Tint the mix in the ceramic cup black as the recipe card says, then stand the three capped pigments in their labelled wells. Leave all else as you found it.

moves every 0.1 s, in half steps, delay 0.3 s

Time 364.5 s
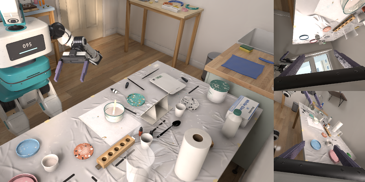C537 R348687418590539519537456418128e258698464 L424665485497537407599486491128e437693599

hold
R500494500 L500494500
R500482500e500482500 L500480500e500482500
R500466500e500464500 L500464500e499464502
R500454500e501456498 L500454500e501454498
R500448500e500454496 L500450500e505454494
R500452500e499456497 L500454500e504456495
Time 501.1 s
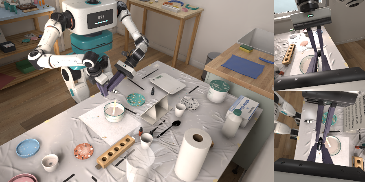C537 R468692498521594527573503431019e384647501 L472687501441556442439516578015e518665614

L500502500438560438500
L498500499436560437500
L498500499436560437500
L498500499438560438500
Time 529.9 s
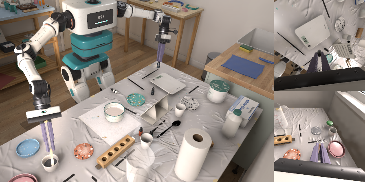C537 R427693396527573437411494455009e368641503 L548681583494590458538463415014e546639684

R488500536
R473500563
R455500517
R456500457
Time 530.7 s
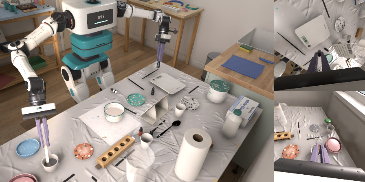C537 R419693398527573437411494455009e363640504 L548681583494590458538463415014e546639684

R447500519
R452502460
R509504451
R561500482
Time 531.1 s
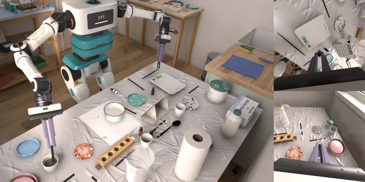C537 R423692404527572436411494455009e358638506 L548681583494590458538463415014e546639684

R538498531
R487498562
R450500518
R452500460
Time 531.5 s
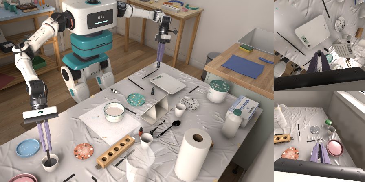C537 R427693398528573437411494454009e365640503 L548681583494591458538463415014e546639684

R509502451
R561502482
R538498531
R485498561
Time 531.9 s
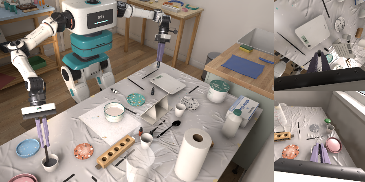C537 R419693398527573437411494455009e364640504 L548681583494590458538463415014e546639684

R450500518
R452502460
R510502454
R561500482
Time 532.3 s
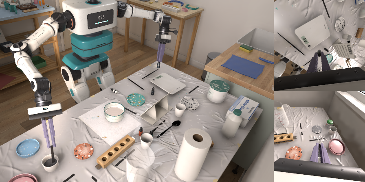C537 R423693404527572436411494455009e358639506 L548681583494590458538463415014e546639684

R538496531
R485498561
R450500518
R452502460
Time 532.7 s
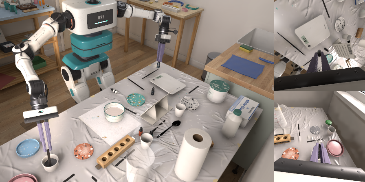C537 R427693397528573437411495454009e365640503 L548681583494591458538463415014e546639684

R509504451e547502484
R561500482e557506482
R538496531
R485500561
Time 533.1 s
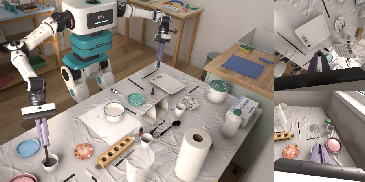C537 R419693398527573437411494455009e364639504 L548681583494590458538463415014e546639684

R450500518
R452502460
R508504453
R561500482
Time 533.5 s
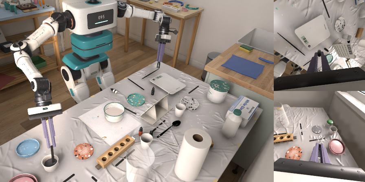C537 R423693404527572437411494455009e358638505 L548681583494590458538463415014e546639684

R538496531
R487498562
R449502520
R452502460
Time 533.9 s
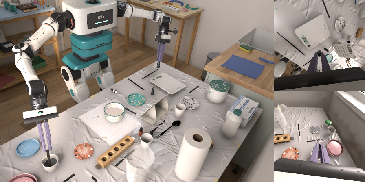C537 R427693397528573437411494454009e365640503 L548681583494591458538463415014e546639684

R509504451
R561500482
R538498533
R485498561
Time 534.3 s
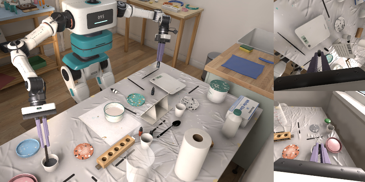C537 R419693397527573437411494455009e364639504 L548681583494590458538463415014e546639684

R450500518
R452502460
R505504456
R555502481
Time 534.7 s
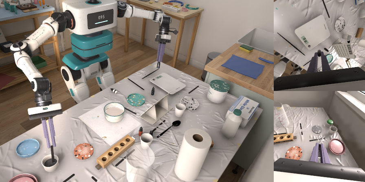C537 R423692404527572436411494455009e358638506 L548681583494590458538463415014e546639684

R548498496
R518498499
hold
hold
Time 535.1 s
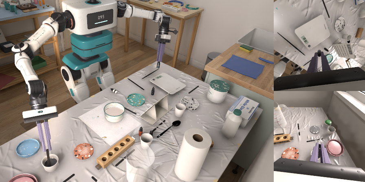C537 R426693397528573437411494454009e368640502 L548681583494591458538463415014e546639684

R497500505
R488500536
R473500558
R456500515
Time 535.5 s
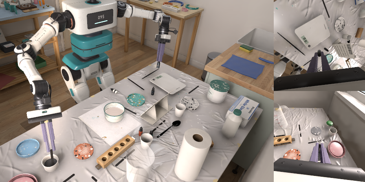C537 R427693397527573437411494455009e367640503 L548681583494590458538463415014e546639684

R456500457
R511500452e548502483
R561500482e558506480
R541496530
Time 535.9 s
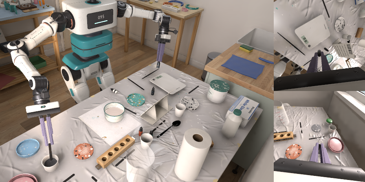C537 R419693401527572436411494455009e360639505 L548681583494590458538463415014e546639684

R487500560
R450500518
R452502460
R509502451
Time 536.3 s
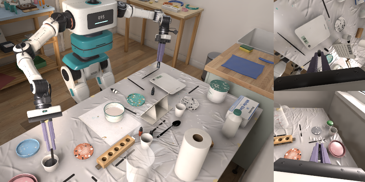C537 R426693401527573437411494455009e360638505 L548681583494590458538463415014e546639684

R561500482
R538498531
R487498560
R450500518498500499500
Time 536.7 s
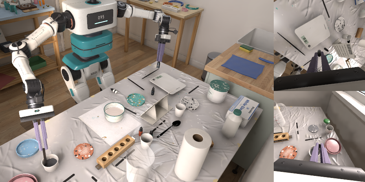C537 R423693396528573437411495455009e367640503 L548681583494591458538463415014e546639684

R452500460
R509502451
R562500480
R538498531
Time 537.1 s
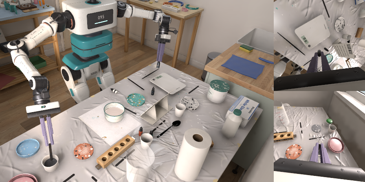C537 R419693401527572436411494455009e360638505 L548681583494590458538463415014e546639684

R487498562
R451500519
R452502460
R508502453
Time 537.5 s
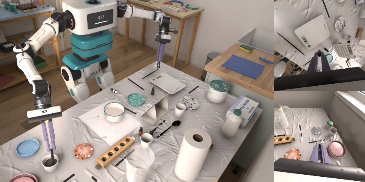C537 R426693401527572436411494455009e360638505 L548681583494590458538463415014e546639684

R561500482
R538498531
R487498562
R450500518e451480515
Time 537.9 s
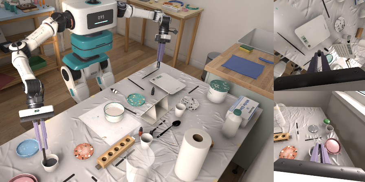C537 R423693397528572437411495454009e366640503 L548681583494591458538463415014e546639684

R452502460
R509502451
R561500482
R540498532
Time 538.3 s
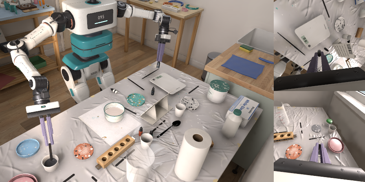C537 R419692401527572436411494455009e360638505 L548681583494590458538463415014e546639684

R487498562
R450500518
R452502460
R508504453
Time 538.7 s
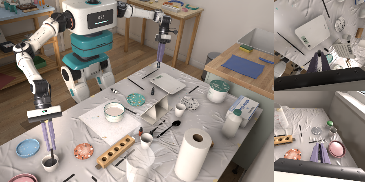C537 R426693401527572437411494455009e360638505 L548681583494590458538463415014e546639684

R561500482
R538498531
R485498561
R450500518
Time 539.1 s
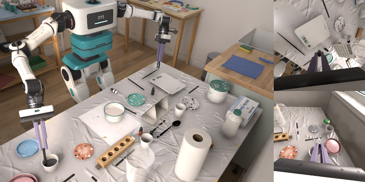C537 R423693397528572437411494454009e366639503 L548681583494591458538463415014e546639684

R452502460
R508504453
R561500482
R540496532
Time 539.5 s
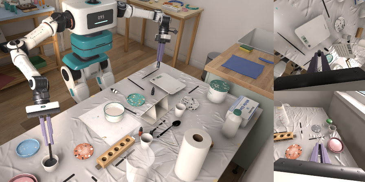C537 R419692401527572436411494455009e360638505 L548681583494590458538463415014e546639684

R487498562
R450500518
R452502460
R505504456
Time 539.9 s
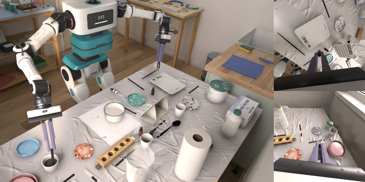C537 R426693401527572436411494455009e359638505 L548681583494590458538463415014e546639684

R555500481e556508480
R548496496e537498486
R516498499e514498493
hold
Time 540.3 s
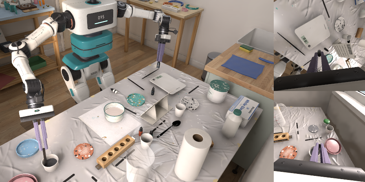C537 R423693397528572437411494454009e366639503 L548681583494591458538463415014e546639684

hold
R499500506
R488500536
R475500559
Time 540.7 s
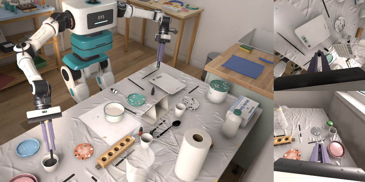C537 R427693396527572437411494455009e367639502 L548681583494590458538463415014e546639684

R456500515
R456500457
R509502451
R562500480
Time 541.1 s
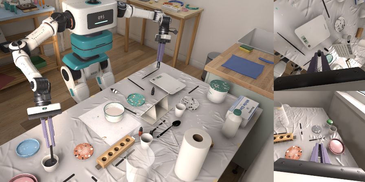C537 R423693404527572436411493455009e358637506 L548681583494590458538463415014e546639684

R541498530
R487498562
R450500518
R452502460
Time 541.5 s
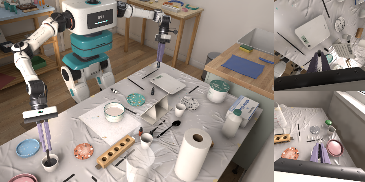C537 R427693397528572437411494454009e364639503 L548681583494591458538463415014e546639684

R509504451
R561500482
R538498531
R485498561
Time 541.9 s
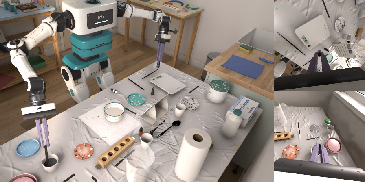C537 R419693398527572436411494455009e363638504 L548681583494590458538463415014e546639684

R450500518
R452500460
R508502453
R561500482
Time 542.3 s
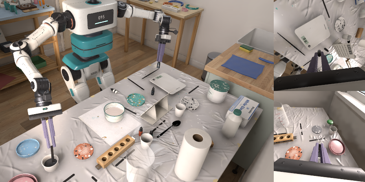C537 R423693404527572436411494455009e358637505 L548681583494590458538463415014e546639684

R540498532
R487498562
R450500518
R452502460
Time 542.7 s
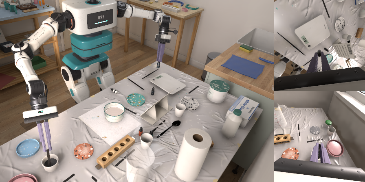C537 R427693397528572437411494454009e364639503 L548681583494591458538463415014e546639684

R508504453e549504481
R559502481
R539496529
R487498562
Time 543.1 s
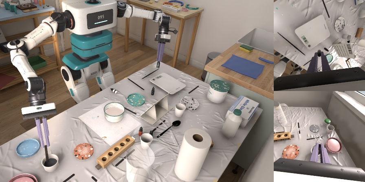C537 R419693398527572437411494455009e363638504 L548681583494590458538463415014e546639684

R450500518
R452502460
R508504453
R559500481
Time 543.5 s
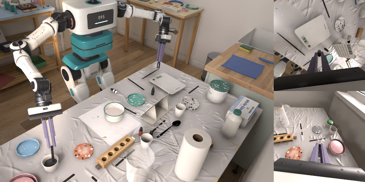C537 R423693404527572436411494455009e358637505 L548681583494590458538463415014e546639684

R538496531
R487498562
R450500518
R452502460
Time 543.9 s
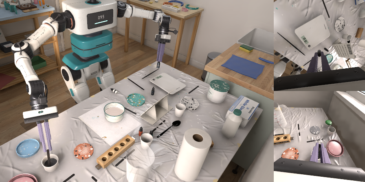C537 R427693397528572437411494454009e364638503 L548681583494591458538463415014e546639684

R508502453
R559500481
R538498531
R487498562
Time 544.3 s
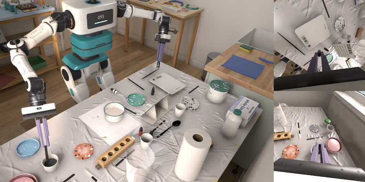C537 R419693398527572436411494455009e363638504 L548681583494590458538463415014e546639684

R450500518
R450502459
R509502451
R561500482
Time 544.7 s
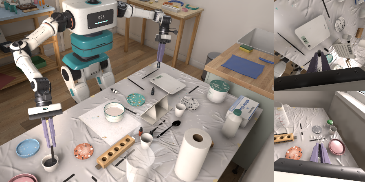C537 R423692404527572436411494455009e358637505 L548681583494590458538463415014e546639684

R538498531
R485498561
R449500520
R451502462
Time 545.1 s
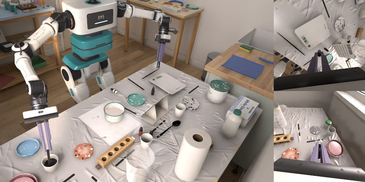C537 R427693397528572437411494454009e364639503 L548681583494591458538463415014e546639684

R505504456e544504481
R558500480
R548496496
R515500500
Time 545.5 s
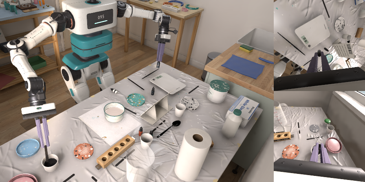C537 R418693398527572436411494455009e362638504 L548681583494590458538463415014e546639684

R500500500
hold
hold
hold
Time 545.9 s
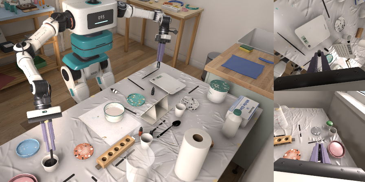C537 R427693397527572437411494455009e367638502 L548681583494590458538463415014e546639684

hold
R488500536
R474500561
R455500517
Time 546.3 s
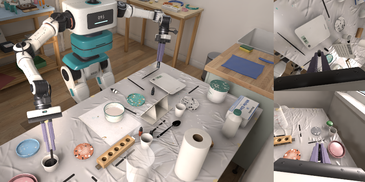C537 R427693397527572436411494455009e367638502 L548681583494590458538463415014e546639684

R456502457
R509502451
R560500479
R538498531
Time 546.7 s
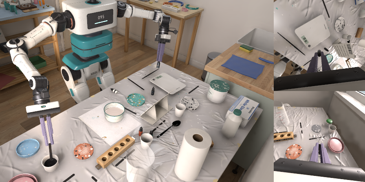C537 R419693401527572436411494455009e359637505 L548681583494590458538463415014e546639684

R487498562
R450500518
R452502460
R509504451
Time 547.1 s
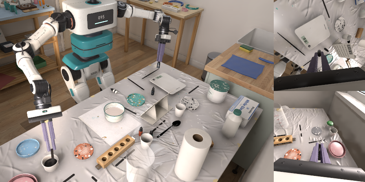C537 R426693401527572436411494455009e359637505 L548682583494590458538463415014e546639684

R559500481
R538498531
R487498562
R450500518
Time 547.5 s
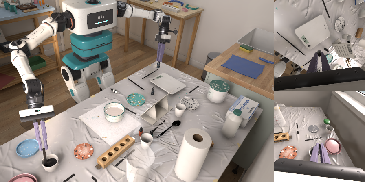C537 R423693396528572437411495454009e366638503 L548681583494591458538463415014e546639684

R452502460
R508504453
R561498478
R541480501e525492489
